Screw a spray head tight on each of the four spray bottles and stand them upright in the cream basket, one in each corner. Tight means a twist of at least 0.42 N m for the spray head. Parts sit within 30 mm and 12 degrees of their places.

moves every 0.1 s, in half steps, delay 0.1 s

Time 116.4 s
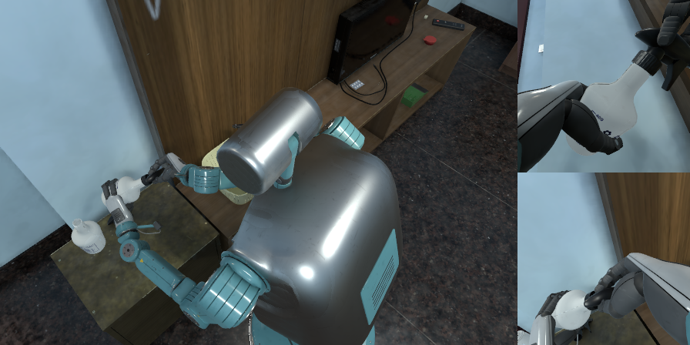C556 R417743416416554491491503600014t501530622i521551623m505568626e516751426 L387764416483538591553581475057t515492624i522420625m504420625e460759320

R500496500558462504500t500499500i500501500m500501500e533486569
R503498500573452507500t500498500 Lt507476499i497514499m500505499
R502498499578450506500t513507501i500502501m499497499
R500500497572454506500t514518497i499495498m499493497e532462577
R500500497562458506500t512526493i499487494m500490496 Lt506477498
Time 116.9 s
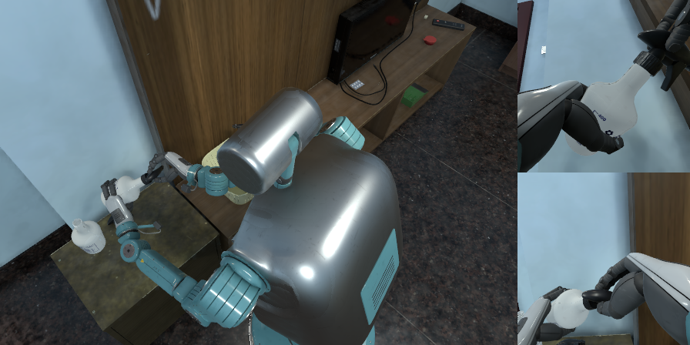C556 R418743416416554492463455581018t504529623i521557625m505568626e524747442 L387763416482537591553582478057t517492624i521419625m504420625e461759322

R500500497545468504500t506527491i499480491m500492497
R499500498531480503500t503525491i499478491 Lt503483499i500511499m500504499
R499500498517488502500t500525490i498477490m500495498 Lt501495500i500504500m500501500
Rt498526490i496479491 Lt500501500i500499500m500499500
Rt496526489i493482492m501497499 Lt500502500i500499500m500499500
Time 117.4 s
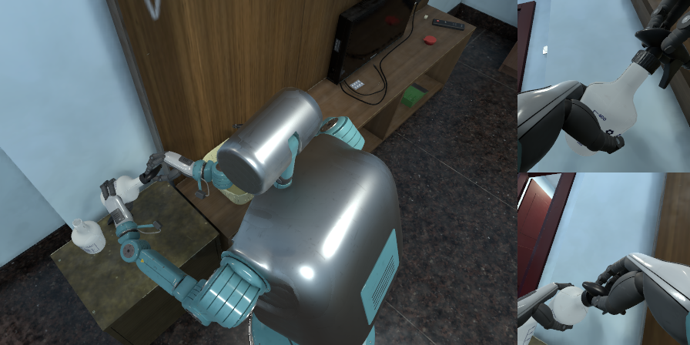C556 R418743416416554492449429549014t515532624i527560626m504562624e528741452 L387763416482536592553582479058t518492624i520418625m504420625e461759322

Rt495527489i492480491 Lt500501500i500499500m500498500
Rt496526490i496478491 Lt500501500i500499500m500498500
Lt500503501i500495501m500493500
Rt498525491 Lt499509501i501489501m500486500
Lt498514499i501484499m501479499
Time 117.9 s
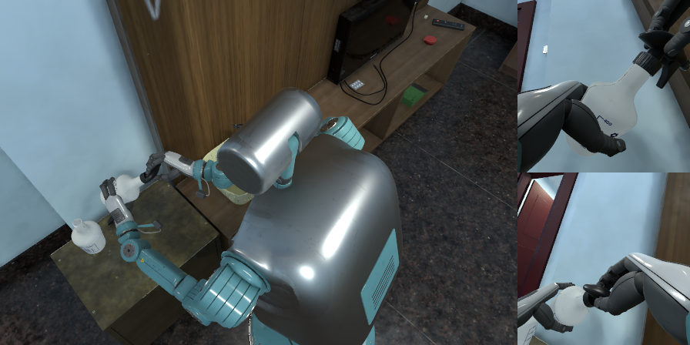C556 R418743416416554491449429549014t508533624i521559625m505564625e529740453 L387763416482536592554582479070t517498624i520412625m503414625e462759322

Lt498519495i501483497m501482499
Ri499484492m500493498 Lt498521490i501480493m500485496
Lt499516491i500491496m500492497
Rt510524492i499486493 Lt501508494i500498498
Lt498501498
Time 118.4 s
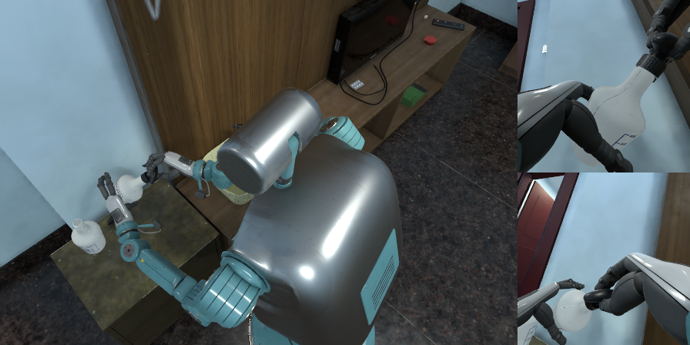C556 R418743416416554491449429548011t499534622i522554624m506565625e528740453 L387763416482536592554581478096t515526616i521386620m504389622e461759322

Lt501498500i500501500
Lt502498500
Lt502498500
Rt511523492i497487494 Lt501499500
Lt501499500
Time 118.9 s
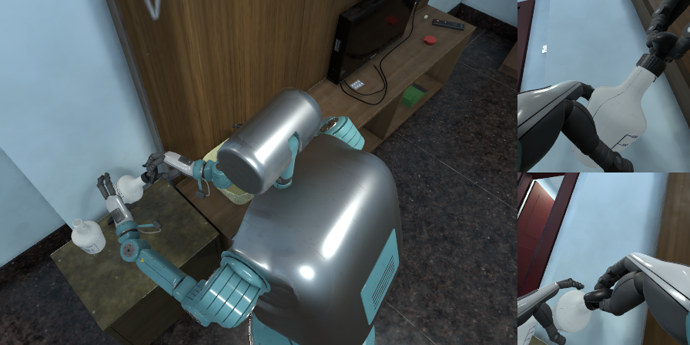C556 R418743416416554491449429548011t500534622i523553624m506566625e528740453 L387763416482536591554581478096t517523616i521388620m504388622e461759322

Lt501497502
Rt512524493i499485493 Lt500498503
Lt499498502
Lt502499501
Rt514524493 Lt499499500
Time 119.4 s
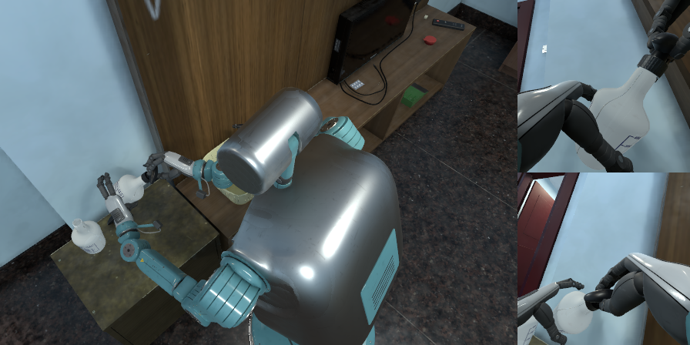C556 R418743416416554491449429548011t499534622i520554624m506565625e528740453 L387763416482536591554581478096t516521618i521388620m504388622e461759322

hold
hold
L501498494t499503499i500496497m500495497
L504490473t498505498
R503498500502500499500 L508480450i500497498
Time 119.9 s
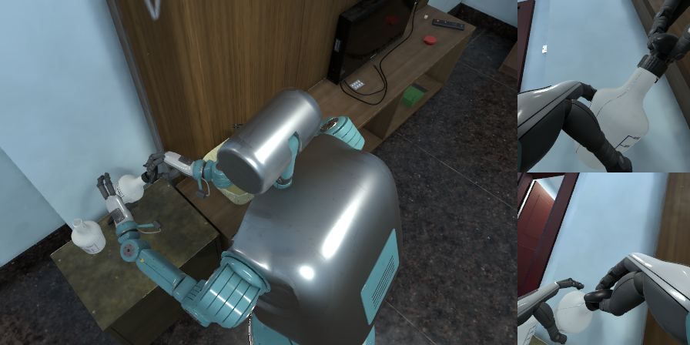C556 R418743416416554491449429548011t499533622i519555624m505565625e528740453 L387763415482536591554581478096t515521618i521387620m504387621e461759321

R515488506505494491500 L511474444t501501500e499510426
R527480514509486480500t515525492m499493498 L512474451t501499501e495506431
R536474522513482474500 L511474463e496502444
R543472527513480471500 L509474470e494498455
R546470534514480470500 L508472475e493496459
